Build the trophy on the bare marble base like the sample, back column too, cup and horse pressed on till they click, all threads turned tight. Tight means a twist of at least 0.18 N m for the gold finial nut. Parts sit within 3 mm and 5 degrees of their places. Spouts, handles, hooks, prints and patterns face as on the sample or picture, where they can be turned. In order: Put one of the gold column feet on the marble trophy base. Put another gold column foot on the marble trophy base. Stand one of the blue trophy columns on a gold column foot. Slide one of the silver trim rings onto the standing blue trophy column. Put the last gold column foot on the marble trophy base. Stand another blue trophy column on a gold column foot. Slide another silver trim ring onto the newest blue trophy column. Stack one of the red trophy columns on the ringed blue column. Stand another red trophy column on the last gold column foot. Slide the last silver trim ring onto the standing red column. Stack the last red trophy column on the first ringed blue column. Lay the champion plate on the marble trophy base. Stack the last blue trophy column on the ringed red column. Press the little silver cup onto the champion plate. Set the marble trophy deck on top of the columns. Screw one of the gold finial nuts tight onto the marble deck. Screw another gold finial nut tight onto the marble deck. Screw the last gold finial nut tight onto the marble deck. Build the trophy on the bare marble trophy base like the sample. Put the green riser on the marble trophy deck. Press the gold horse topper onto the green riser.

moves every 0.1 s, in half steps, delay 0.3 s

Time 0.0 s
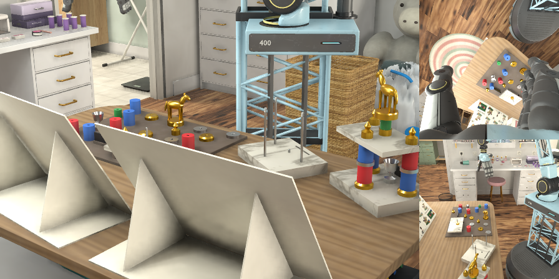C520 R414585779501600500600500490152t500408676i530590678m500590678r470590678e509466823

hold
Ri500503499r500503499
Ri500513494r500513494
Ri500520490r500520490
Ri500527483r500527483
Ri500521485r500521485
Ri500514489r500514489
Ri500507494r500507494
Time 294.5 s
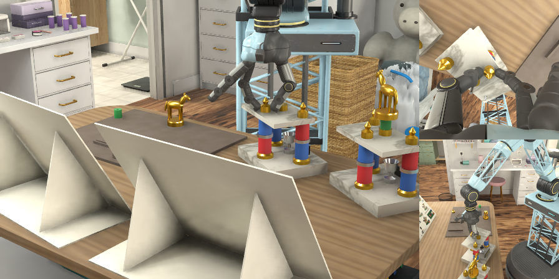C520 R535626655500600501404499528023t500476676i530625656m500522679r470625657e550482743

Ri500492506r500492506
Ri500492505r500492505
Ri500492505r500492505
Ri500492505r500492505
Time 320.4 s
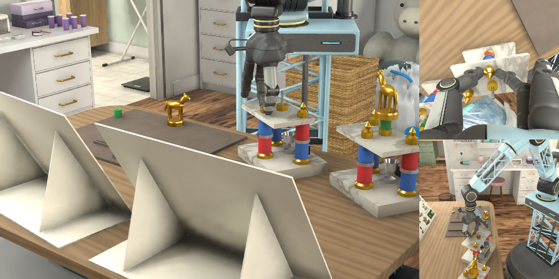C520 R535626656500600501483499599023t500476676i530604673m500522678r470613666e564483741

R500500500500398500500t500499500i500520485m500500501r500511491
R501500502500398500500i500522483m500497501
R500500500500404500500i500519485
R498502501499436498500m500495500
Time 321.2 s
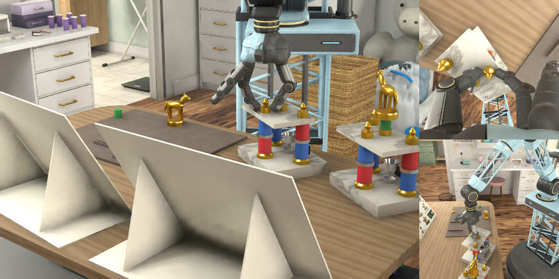C520 R535626656500600500404500528024t500474676i530620661m500521678r470624657e551482743

R500500500500578500500i500494504r500492506
R502498499500598500500i500496503m500480492r500492506
R502498499500604500500t500512496i500497502r500492506e537504494
R502500499500604500500i500495503r500492505
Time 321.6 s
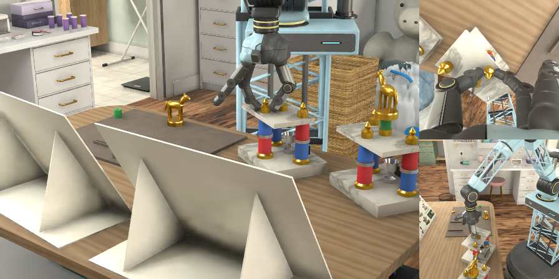C520 R535627656500600501410500544020t500477675i530613667m500520677r470618663e552482743

R500498500500596500500t500509497i500498502m500484494r500495503
R502498499500564500500t500503499i500501499m500495498r500501499
R500496500500530500500t500499500i500504498m500501500r500506496
R500496500
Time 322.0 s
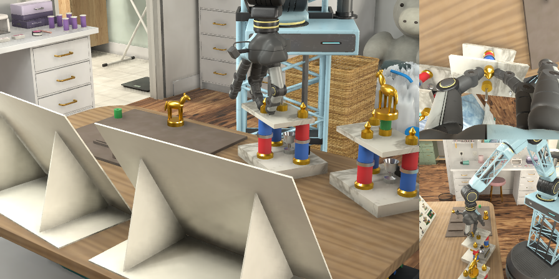C520 R535627656500600501462499593020t500477675i530608670m500520677r470608670e560483741

R500496500500496500500t500499500r500503498
R500498500500460500500t500499500m500500499
R500500500500422500500t500498500m500501500
R498500501500400500500
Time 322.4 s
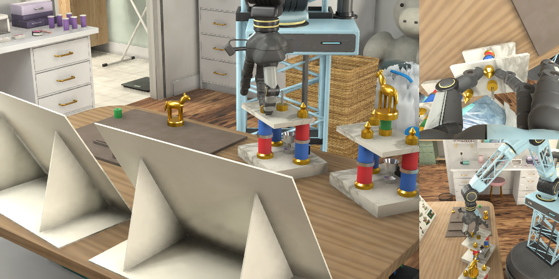C520 R535626656500600501483499599023t500475675i530611668m500522678r470612667e563483741

R500500500500398500500t500501501i500514489m500500501r500512490
R500500500500398500500t500504500m500496500
R500500500500404500500r500510492e457498509
R500502500500436500500t500505500m500499500
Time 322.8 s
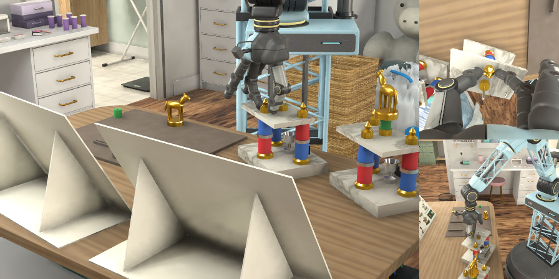C520 R535626656500600501434499575026t500474675i530612668m500523678r470613666e559482742

R500504500500470500500t500502499m500495498r500501500
Rt500507497i500499501m500487495r500494505
R498502501500506500500t500512495i500495504m500479491r500493506
R498502501499542498500t500513495i500491507m500477491r500491508
